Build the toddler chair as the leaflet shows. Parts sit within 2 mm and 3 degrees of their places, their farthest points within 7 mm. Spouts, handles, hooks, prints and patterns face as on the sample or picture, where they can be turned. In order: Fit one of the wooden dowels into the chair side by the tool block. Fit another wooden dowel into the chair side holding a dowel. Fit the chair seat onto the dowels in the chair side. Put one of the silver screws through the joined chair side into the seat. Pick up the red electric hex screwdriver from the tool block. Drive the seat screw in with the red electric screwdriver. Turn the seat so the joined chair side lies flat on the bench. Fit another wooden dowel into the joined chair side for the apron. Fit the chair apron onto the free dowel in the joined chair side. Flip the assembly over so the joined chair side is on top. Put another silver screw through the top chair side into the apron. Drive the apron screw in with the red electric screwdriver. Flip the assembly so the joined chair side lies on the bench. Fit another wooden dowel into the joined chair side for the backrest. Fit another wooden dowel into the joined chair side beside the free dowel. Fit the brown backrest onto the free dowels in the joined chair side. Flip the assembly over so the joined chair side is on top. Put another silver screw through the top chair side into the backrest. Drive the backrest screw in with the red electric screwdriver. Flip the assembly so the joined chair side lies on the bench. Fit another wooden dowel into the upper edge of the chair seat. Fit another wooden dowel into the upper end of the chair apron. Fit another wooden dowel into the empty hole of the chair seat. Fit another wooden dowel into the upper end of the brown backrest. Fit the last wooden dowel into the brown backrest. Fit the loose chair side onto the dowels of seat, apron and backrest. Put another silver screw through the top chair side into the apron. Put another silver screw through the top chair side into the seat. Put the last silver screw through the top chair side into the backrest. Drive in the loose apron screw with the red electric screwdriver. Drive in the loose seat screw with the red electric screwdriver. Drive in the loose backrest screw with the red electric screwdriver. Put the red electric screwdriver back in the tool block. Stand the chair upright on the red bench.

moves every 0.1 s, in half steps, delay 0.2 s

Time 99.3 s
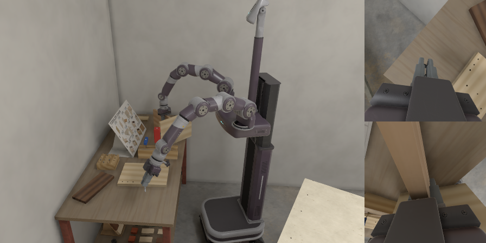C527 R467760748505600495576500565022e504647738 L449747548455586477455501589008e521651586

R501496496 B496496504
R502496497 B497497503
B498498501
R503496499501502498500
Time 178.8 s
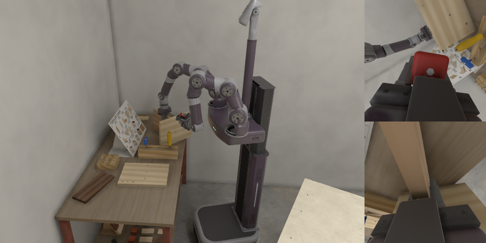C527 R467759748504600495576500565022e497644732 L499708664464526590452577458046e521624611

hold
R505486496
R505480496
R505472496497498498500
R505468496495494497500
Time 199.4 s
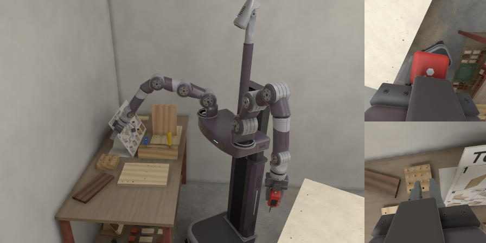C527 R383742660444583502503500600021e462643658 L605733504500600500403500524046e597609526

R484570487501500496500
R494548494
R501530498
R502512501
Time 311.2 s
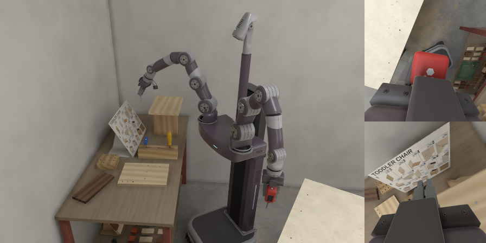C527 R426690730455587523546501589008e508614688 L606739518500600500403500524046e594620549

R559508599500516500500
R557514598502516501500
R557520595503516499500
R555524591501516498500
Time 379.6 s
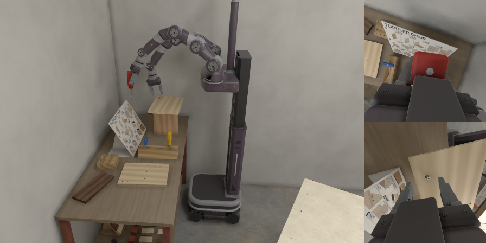C527 R452711778521598497597479487060e487605787 L409670733458591500495498600046e491580719

R503522502
R502518501499500502500
R501514503
R503510502
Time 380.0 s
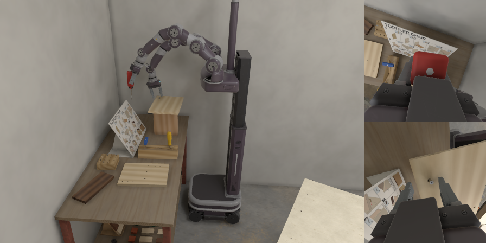C527 R451716779521598497597479487060e486609787 L409670733458591500495498600046e491580719

R502504501
R503502499
hold
hold
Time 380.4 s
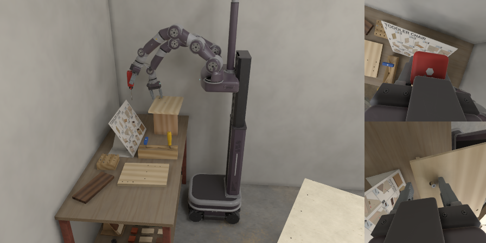C527 R451719779521598497597479487060e485611787 L409670733458591500495498600046e491580719

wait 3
R504498501
hold
R506498502
hold
R504500501
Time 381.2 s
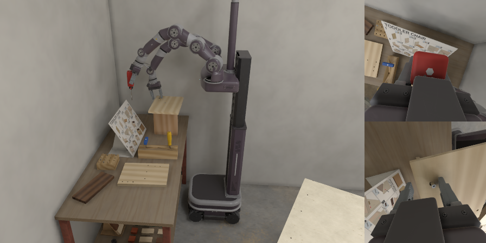C527 R451719779520598497597479487060e486611787 L409670733458591500495498600046e491580719

hold
hold
hold
R503498502500500500496
hold
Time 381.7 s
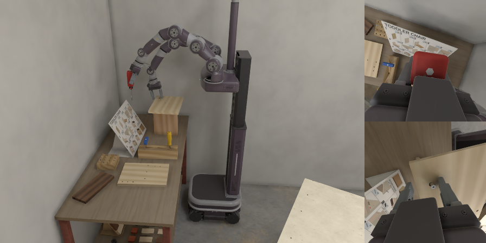C527 R452720779520598497597479487060e486611787 L409670733458591500495498600046e491580719

R503498499500500500496
hold
R503498499500500500496
hold
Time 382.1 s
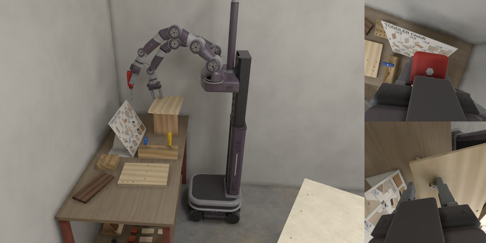C527 R452720779521598497597479487052e486611788 L409670733458591500495498600046e491580719

R503498499500500500496
hold
R503498502500500500496
hold
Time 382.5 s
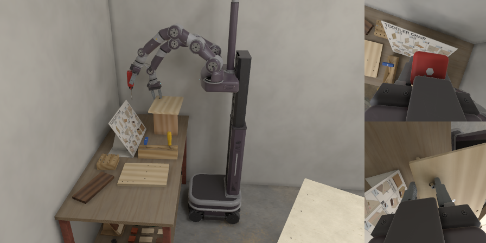C527 R452720779521598497597479487044e486611787 L409670733458591500495498600046e491580719

R504498501500500500496
hold
hold
R504498501500500500496
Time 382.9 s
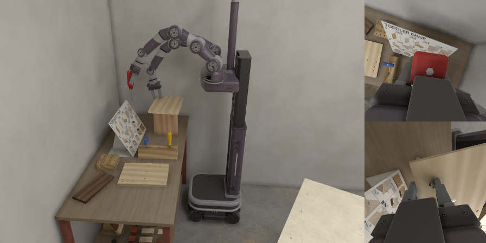C527 R451720779520598497597480487041e486611788 L409670733458591500495498600046e491580719

hold
hold
hold
hold
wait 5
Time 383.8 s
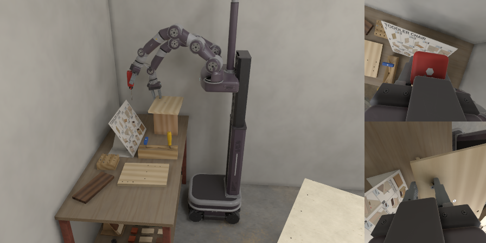C527 R451720780520598497597480487040e486611788 L409670733458591500495498600046e491580719

hold
hold
hold
hold
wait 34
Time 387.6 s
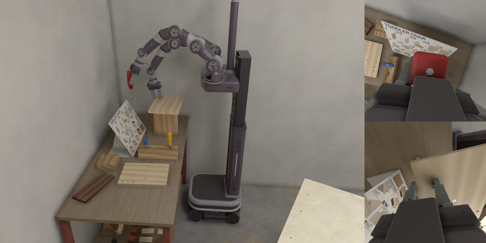C527 R451720780520598497597480487040e486611788 L409670733458591500495498600046e491580719

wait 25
R506498499499498497520
hold
hold
hold
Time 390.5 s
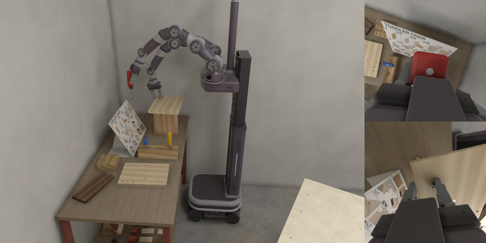C527 R452720780520598497597480487059e486611787 L409670733458591500495498600046e491580719

hold
hold
R502488501
R503478499
R504462501
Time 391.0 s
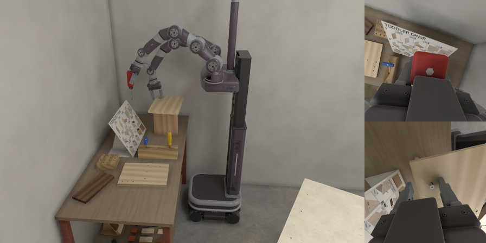C527 R452720780521598497597479488060e486611787 L409670733458591500495498600046e491580719

R510448499
R523436498
R538430497
R554432495
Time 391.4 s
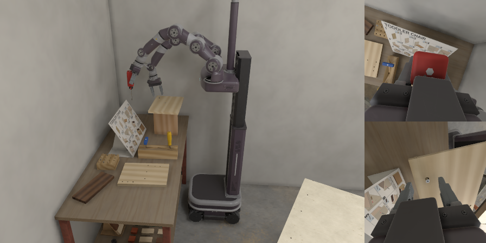C527 R453711779520598497597479488060e487605788 L409670733458591500495498600046e491580719

R561438495
R551456495
R533472498
R517486499
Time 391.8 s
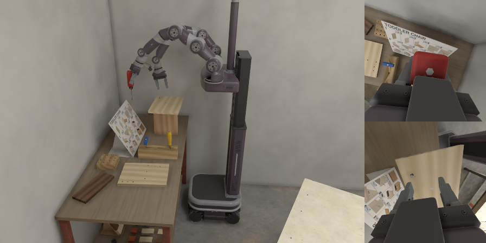C527 R464697778520598497597480488060e496589787 L409670733458591500495498600046e491580719

hold
hold
hold
hold
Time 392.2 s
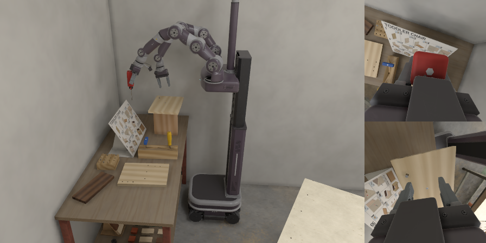C527 R467695778521598497597479488060e499585787 L409670733458591500495498600046e491580719

hold
R504498501
R506498499
hold
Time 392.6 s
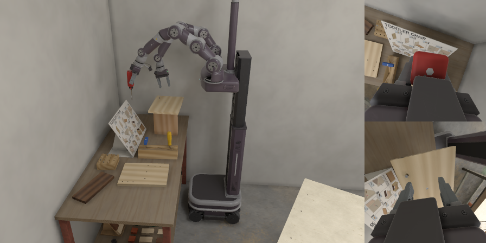C527 R467695778521598497597479488060e499585787 L409670733458591500495498600046e491580719

hold
hold
B498502495
B494509482
B488518464
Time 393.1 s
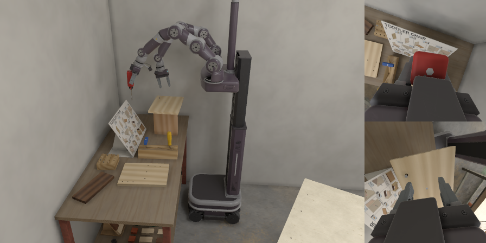C527 R467695778521598497597479488060e499585787 L409670733458591500495498600046e491580719

B483525450
B480529442
B480530442
B482526448
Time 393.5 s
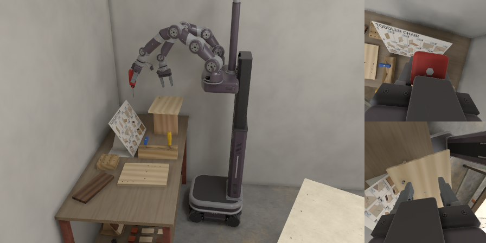C527 R474695782521598495595479478060e507584787 L412670743458591503505499600046e493579720

B487519461
R496502507 B493510479
B496505489
B491507481
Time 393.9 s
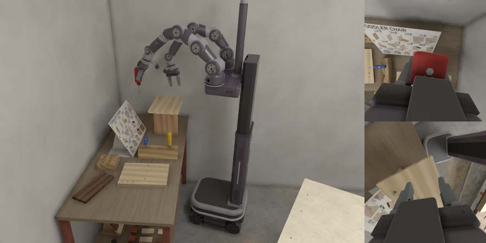C527 R488694782519598492591479464060e520585784 L420669753459591510520498598046e495580720

B483514464
B477520449
B473523442
B473523442
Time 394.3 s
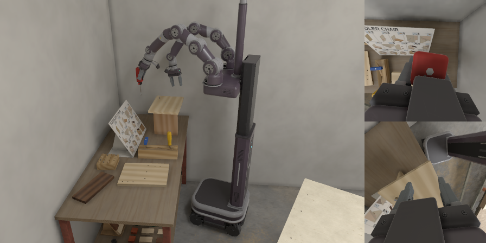C527 R492695786519598490588478457060e527585783 L423671762460591512527499596046e498580721

B476520450
B483515463
B492507481
hold
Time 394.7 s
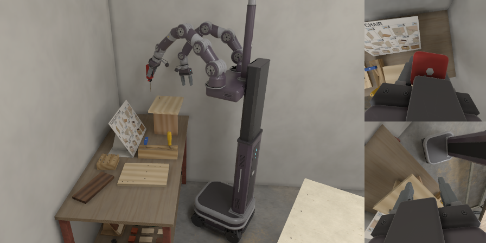C527 R512694784516598488580480443060e544585778 L440669772462590520543498590046e505580722

hold
hold
hold
hold
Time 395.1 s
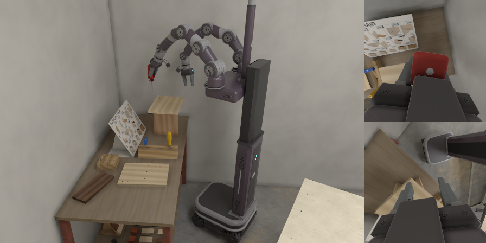C527 R514695786517598487578479441060e546585777 L441670776463591521546498589046e505580722

hold
hold
hold
hold
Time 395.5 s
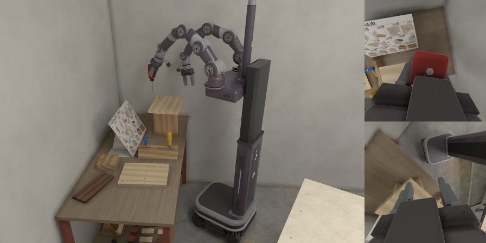C527 R515694785516598487578479441060e547585777 L442669775463591521546498589046e506580722

R507506507502500504500
R514516514504500508500
R524532525510500514500
R529546539516502520500
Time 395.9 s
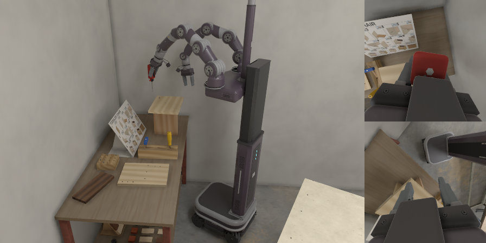C527 R514695786516598487578479441060e547585777 L441670776463591521546498589046e506580722

R535560552520504528500
R538570562523508534500
R541572568527512539500
R542570571528516540500e515552550
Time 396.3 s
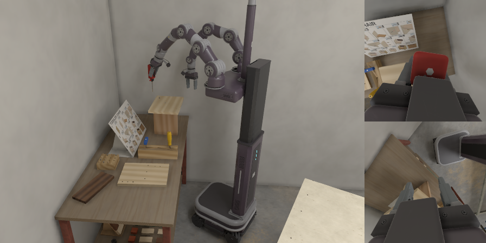C527 R520706794501600497579498438060e550587782 L441670775463591521546498589046e506580722

R536564572529518543500e509568559
R529558572529518546486e518584560 Le497502501
R511548560527510549500
R493538539522498550500
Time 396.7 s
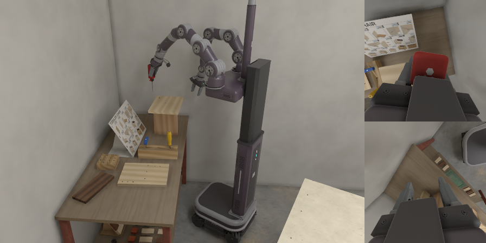C527 R528721809472594518567532433060e553598793 L442670775463591521546498589046e506580722

R472528510513482552500
R456520483509468552500
R450512460505458547500
R447502446506452542500
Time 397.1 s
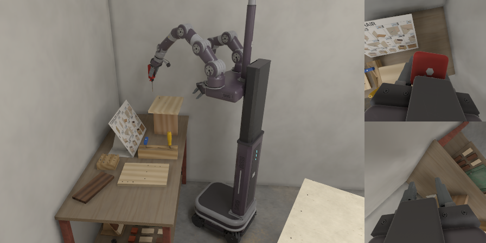C527 R526730818440574529549563440046e559618803 L442670776463591521546498589046e506580722

R454494436507448540500
R464488431509446540500
R474482427512446539500
R485478425517448540500
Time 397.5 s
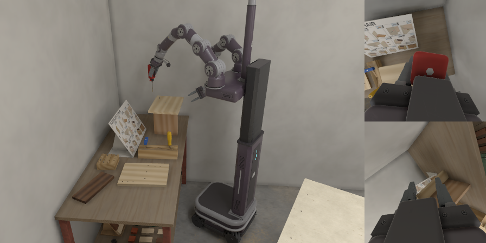C527 R516732810416553510544579457046e563634807 L442670776463591521546498589046e506580722

R495474427519452544500
R504470433519456544500
R508472441518462541500
R510476452516470537500
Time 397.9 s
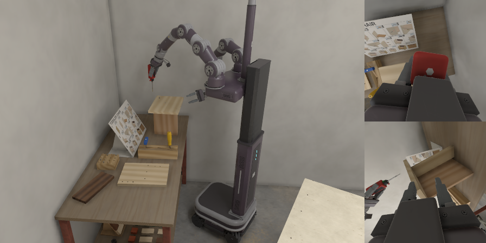C527 R511727793406523476527595484046e566645808 L442670776463591521546498589046e506580722

R509482468511480527500
R506488480506488516500
R503492488503494507500
hold
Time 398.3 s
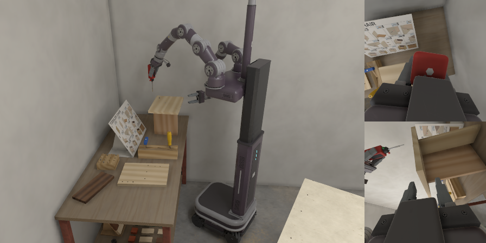C527 R512722783410502457503600499046e567652807 L442670776463591521546498589046e506580722

hold
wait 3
R499500497
hold
hold
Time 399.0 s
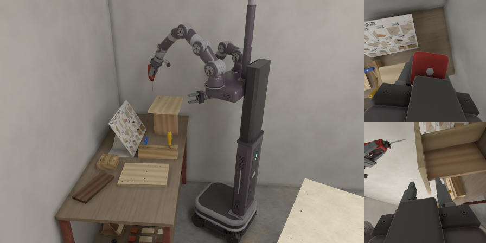C527 R512721782411500455500600500046e566653806 L442670776463591521546498589046e506580722

R501498498
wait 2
R496496495
R487494491501500503500
R474492485
R463492480
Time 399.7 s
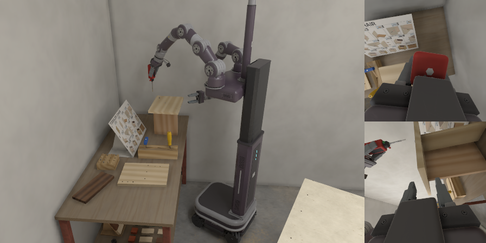C527 R512721781411500455501600500046e566653806 L442670776463591521546498589046e506580722

R451492472
R446494469
R446496469
R451496472
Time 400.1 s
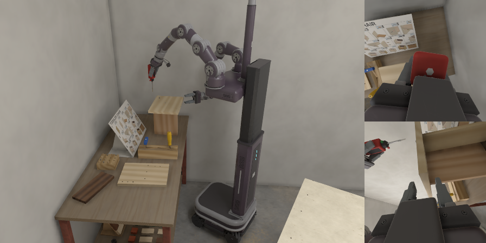C527 R504720777411499455499600500046e559652801 L442670776463591521546498589046e506580722

R464496478
R474498485
R485500490
R494498494
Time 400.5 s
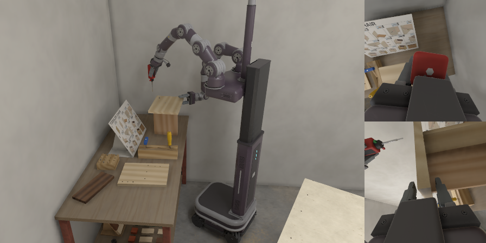C527 R493720772411500455499600500046e552652794 L441670775463591521546498589046e506580722

hold
hold
hold
hold
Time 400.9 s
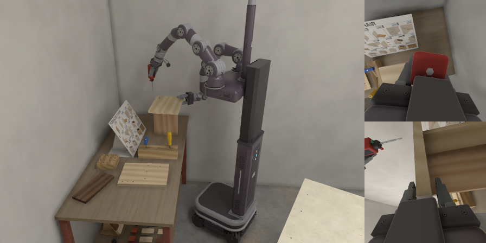C527 R490720771411500455500600500046e550652792 L441670775463591521546498589046e506580722

R501498498500500500460
R501498498500500500460
R503498499500500500460
R503496499500500500478
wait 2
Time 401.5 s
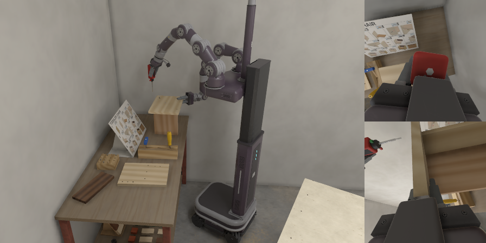C527 R490720770411500454500600500022e550653792 L441670775463591521546498589046e506580722

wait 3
R502496501499502502500
R502494501
hold
hold
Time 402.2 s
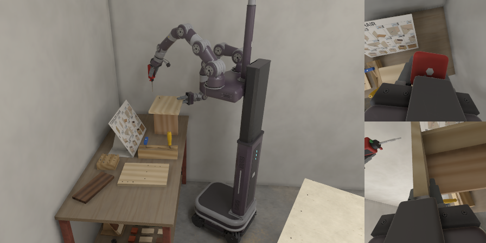C527 R490720771411500454500600500022e550652792 L441670775463591521546498589046e506580722

hold
L518498495500502500500
L532500492500504500500
L547506490499508502500
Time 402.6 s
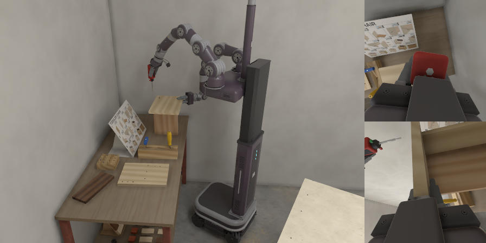C527 R490720771411500454500600500022e550652793 L442670775463591521546498589046e506580722

R503494499 L558512488497510501500
L554518488498508499500
L543522490500506500500
L526520493
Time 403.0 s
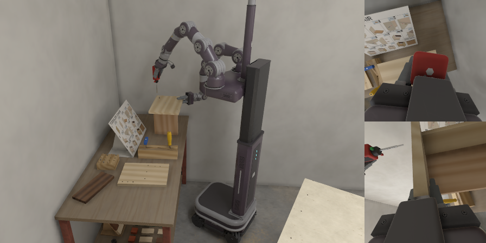C527 R490720771411500454500600501022e550652792 L452673774464591522551499586046e510576721

L511510498
L505504496
L504498498
L504496498
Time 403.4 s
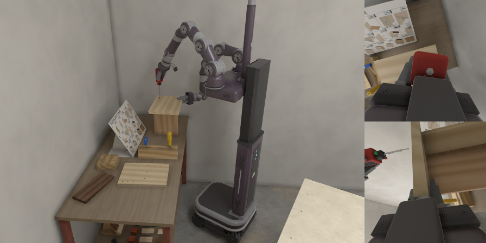C527 R490720771411500454500600501022e550652792 L456677773465591523553499585046e511576722

hold
hold
L503496499
L503498502
L503500507
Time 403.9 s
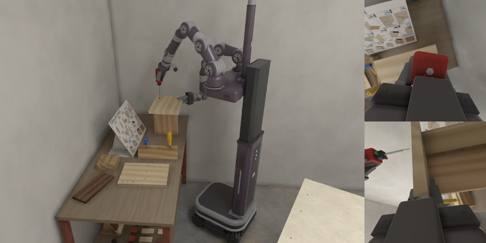C527 R490720771411500454500600501022e550652792 L456677773465591523553499585046e511576722

L502502508
L502502508
L502502508
L503500507
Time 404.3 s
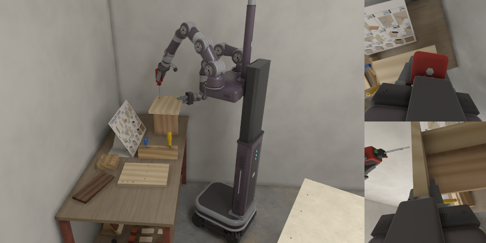C527 R490720771411500454500600500022e550652792 L455678774465591523553499585046e511577723

L502500504
hold
hold
hold
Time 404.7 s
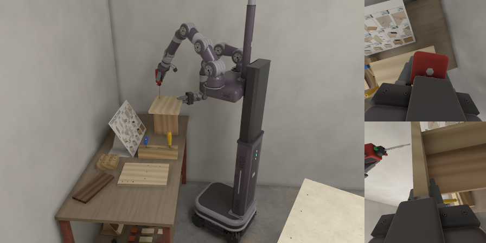C527 R490720771411500454500600500022e550652792 L455679776465591523553499585046e510579724

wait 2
L501500498
L500502500
L500502500
L500502500
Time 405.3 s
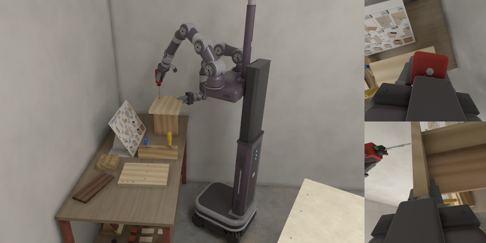C527 R490720771411500454500600500022e550652792 L455680776465591523553499585046e510579724

L501504498
L503502499
L503502499
L504502498
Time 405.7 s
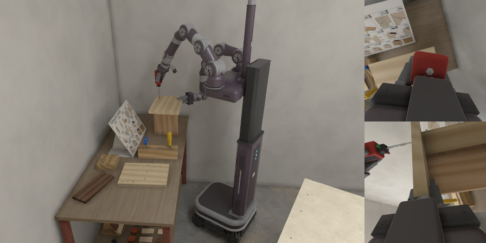C527 R490720771411500454500600500022e550652792 L454681776465591523553499585046e509581725

L504500498
L504500498
L504502498
hold
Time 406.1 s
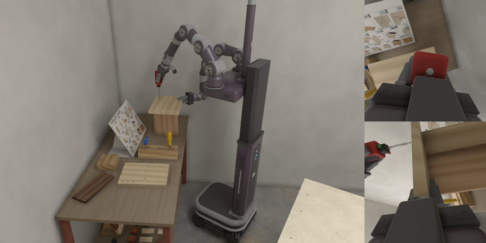C527 R490720771411500454500600500022e550652792 L454682777465591523553499585046e509581725

L502502497
L502504497
hold
hold
